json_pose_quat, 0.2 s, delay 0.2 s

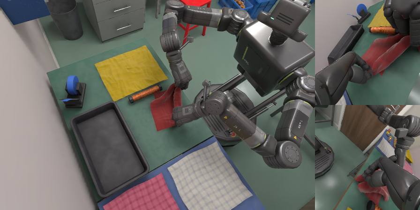R 501 -80 861, 0 0 -100, -14 99 0, 0, tips 16 46 122, 24 49 125, 6 55 128, -10 43 56, -22 42 51. L 595 60 830, 0 0 -100, -88 48 0, 0, tips 18 -36 125, 21 -50 126, 7 -45 124, -10 -43 56, -22 -42 51. Base. Camera 892 291 1644, -27 -37 -89, -87 48 7
{"right": {"position": [0.501, -0.080, 0.861], "rotation": [0.001, 0.069, -0.998, 0.000], "gripper": 0.000, "thumb": [0.016, 0.046, 0.122], "index": [0.024, 0.049, 0.125], "middle": [0.006, 0.055, 0.128], "ring": [-0.010, 0.043, 0.056], "little": [-0.022, 0.042, 0.051]}, "left": {"position": [0.595, 0.060, 0.830], "rotation": [0.001, -0.512, 0.859, 0.001], "gripper": 0.000, "thumb": [0.018, -0.036, 0.125], "index": [0.021, -0.050, 0.126], "middle": [0.007, -0.045, 0.124], "ring": [-0.010, -0.043, 0.056], "little": [-0.022, -0.042, 0.051]}, "base": [0.000, 0.000, 0.000]}

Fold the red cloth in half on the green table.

{"right": {"position": [0.491, -0.079, 0.855], "rotation": [0.002, 0.056, -0.998, 0.000], "thumb": [0.019, 0.069, 0.110], "index": [0.019, 0.033, 0.118], "middle": [0.005, 0.037, 0.117], "little": [-0.021, 0.042, 0.051]}, "left": {"position": [0.587, 0.058, 0.830], "rotation": [0.000, -0.478, 0.878, 0.002], "thumb": [0.018, -0.058, 0.116], "index": [0.020, -0.037, 0.120], "middle": [0.005, -0.038, 0.120], "little": [-0.021, -0.042, 0.051]}}
